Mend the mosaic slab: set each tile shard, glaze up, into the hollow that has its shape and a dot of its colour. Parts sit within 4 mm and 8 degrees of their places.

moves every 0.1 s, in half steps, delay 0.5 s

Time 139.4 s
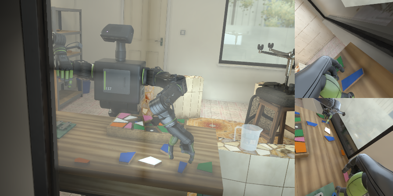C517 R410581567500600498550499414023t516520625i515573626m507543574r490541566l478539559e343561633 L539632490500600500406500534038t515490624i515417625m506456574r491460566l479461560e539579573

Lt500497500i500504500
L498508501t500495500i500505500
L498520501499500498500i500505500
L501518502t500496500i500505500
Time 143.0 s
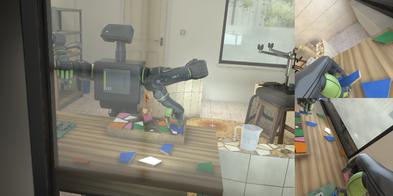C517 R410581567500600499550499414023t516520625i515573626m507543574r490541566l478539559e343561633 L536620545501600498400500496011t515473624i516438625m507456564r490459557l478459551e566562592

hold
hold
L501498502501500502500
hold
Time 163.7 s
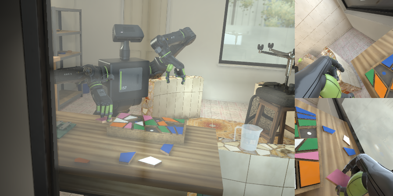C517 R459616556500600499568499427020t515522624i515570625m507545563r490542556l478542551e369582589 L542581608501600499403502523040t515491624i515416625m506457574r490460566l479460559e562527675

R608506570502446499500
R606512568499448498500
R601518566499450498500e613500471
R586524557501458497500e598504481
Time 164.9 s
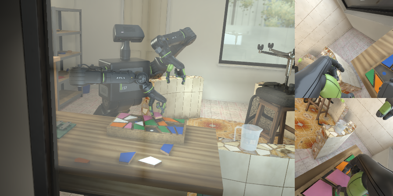C517 R520623595501600499597499524020t515522624i515570625m507545563r490542556l478542551e425572565 L542582608501600499403502523040t515491624i515416625m506457574r490460566l479460559e561527675

hold
R496498501
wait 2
R501498502
hold
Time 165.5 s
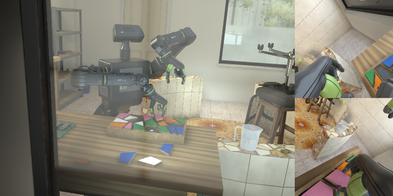C517 R521625596502600499597499525020t515522624i515570625m507545563r490542556l478542551e426574565 L542581608501600499403502523040t515491624i515416625m506457574r490460566l479460559e561527675

Rt501511498i501490498r500501499
R501502504t501508499i501493499
R502504506t501506499i501494499m500500501r500501501l501500501
R501504504t501505499i501495499m500500502r500500502
R500502504t501504499i501496499m500499503r500499503l501499503
R499502503t500504499i500497499m500499504r500499503
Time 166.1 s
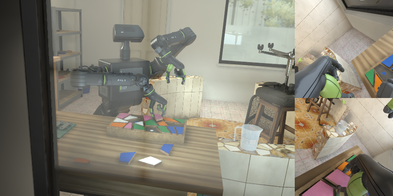C517 R521626596502600499597499525020t515522624i515570625m507545563r490542556l478542551e425574565 L542581607501600499403502523040t515491624i515416625m506457574r490460566l479460559e561527675

Rt500503500i500497500m500499504r500499503l500499503
Rm500500504r500499503
Rl501499502
Rm500500502r500499502l501499502
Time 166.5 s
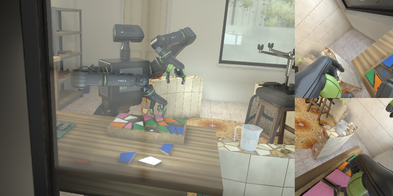C517 R521627596502600499597499525020t516522625i515570625m507545564r490543557l478542552e426574565 L542581607501600499403502523040t515491624i515416625m506457574r490460566l479460559e561527675

R499498503498496501500m500500502
R498498501498494501500t499502499r500500502
Ri500497499l500500501
hold
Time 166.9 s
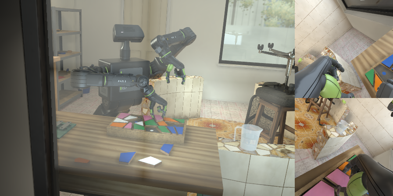C517 R521627596502600499597499525020t516522625i515571626m507543568r490541561l478540555e426574565 L542581608501600499403502523040t515491624i515416625m506457574r490460566l479460559e561527675

hold
Rm499500501
Rt500502500i500498500m500500501
Rt500501500i500499500m500500501
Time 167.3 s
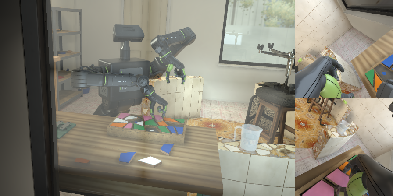C517 R521627596501600499596499527020t516522625i515571626m507543571r490541563l479539557e426574564 L542581608501600499403502523040t515491624i515416625m506457574r490460566l479460559e561527675

Rt500499500i500501500m500500499
R499496503t500496500i500503500m500500499
R499494503502500499500t500495500i500504500
R498482501t500497500i500504500m500500501
R493472494500504500500m500500502r500500501l500500501
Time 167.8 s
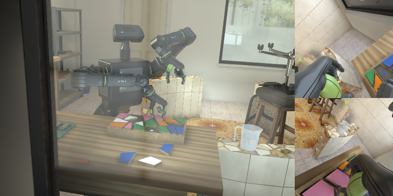C517 R521627596501600499596499527021t515521624i514571625m506543572r490541564l478539558e426574564 L542581607501600499403502523040t515491624i515416625m506457574r490460566l479460559e561527675

R472466466498522501500r500500502
R447468435500540500500m500500502l500500502e429480510
R426476409500554500500e403488516
R416484395500564500500r500499501e401498521
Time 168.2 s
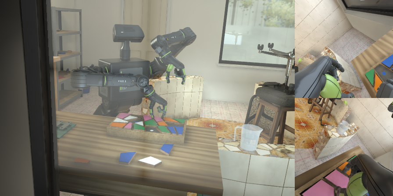C517 R521627596501600499596499528025t515518624i514574626m507543571r490541564l478539558e426574564 L542581608501600499403502523040t515491624i515416625m506457574r490460566l479460559e561527675

R416492393501564502500e411506524
R420496400501560502500l501500500e426508524
R424500403501560502500e438510524
R426500404498558501500e447510523
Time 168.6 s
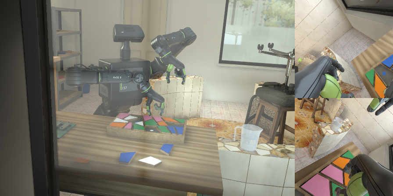C517 R515621588501600499599499513027t515517624i514577626m507543573r490541565l478539559e417571566 L542581608501600499403501523040t515491624i515416625m506457574r490460566l479460559e561527675

R425502405498558501500
R424506403498560501500
R424510403499560503500
R425510405501558502500
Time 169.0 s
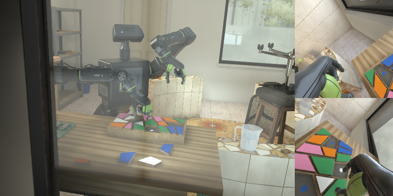C517 R497619566501600500594499467028t515517624i515577626m507543574r490540566l478539560e398572570 L541581607501600499403502523040t515491624i515416625m506457574r490460566l479460559e562527675

R425510405500558500500e490504506
R425512405498558501500e498502501
R425516405498558501500e507504495
R425520407499558503500e510500494
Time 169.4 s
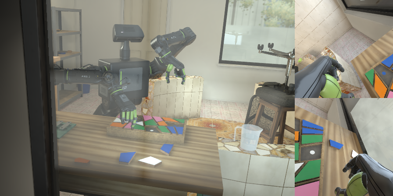C517 R483619547502600500575499434028t515517624i515577626m507543574r490540566l479539560e387575575 L542581607501600499403502523040t515491624i515416625m506457574r490460566l479460559e562527675

R429524410499556503500
R433522415498552501500
R442526428498544501500
R457528444498534501500
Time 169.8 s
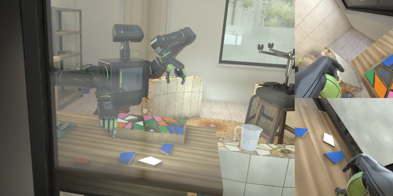C517 R465623523502600500535499406028t515517624i515577626m507543574r490540566l479539560e385577576 L542581607501600499403502523040t515491624i515416625m506457574r490460566l479460559e562527675

R474526465499522503500
R487520484498512501500
R496508495498504501500
hold
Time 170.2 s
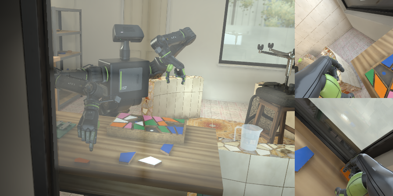C517 R449628502501600500494500400028t515517624i515577626m507543574r490540566l479539560e388577574 L542581607501600499403502523040t515491624i515416625m506457574r490460566l479460559e562527675

hold
R501498504
R501500504t500505500i500494500
R501512504
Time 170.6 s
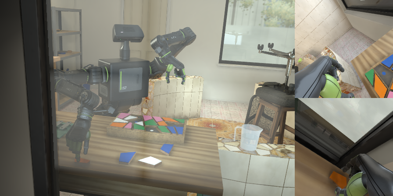C517 R442634493501600500475500403028t515517624i515577626m507543574r490540566l479539560e392579572 L542582607501600499403502523040t515491624i515416625m506457574r490460566l479460559e562527675

R503520503498500501500i500494500
R503516501t500504500i500494500
Rt500504500i500494500
Ri500494500
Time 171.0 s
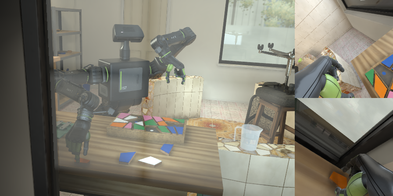C517 R442634493501600499475500403028t515517624i515577626m507543574r490540566l479539560e393579572 L542581607501600499403502523040t515491624i515416625m506457574r490460566l479460559e562527675

Rt500504500i501493500
Rt500502500i501496499
Rt500507499i501492498m500500498r500501498l500500498
Rt501511497i501490496m500500497r500500497
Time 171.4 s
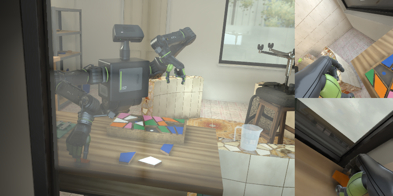C517 R442638493501600499475499403018t515523624i515569626m507543574r490540566l479539560e393581571 L542581607501600499403502523040t515491624i515416625m506457574r490460566l479460559e562527675

Rl501500497
Rt501513497i502489497m500500497r500500497
R502494506m500500497r500500497l501501497
R509484512500492500500i502488497m500500497r500500497
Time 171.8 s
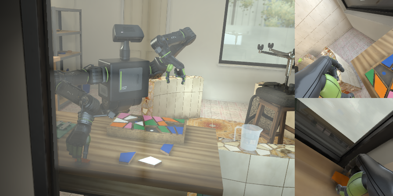C517 R442638493501600499475499403016t515524625i515566626m507543574r490540566l479539560e393581571 L542581607501600499403502523040t515491624i515416625m506457574r490460566l479460559e562527675

R517472521500482500500m500500497r500500497l500500498
R536462544500462500500i501487497m500500497r500500497l500500498e475486514
R555460569500442500500m500500497l500500498
R568460587500426500500
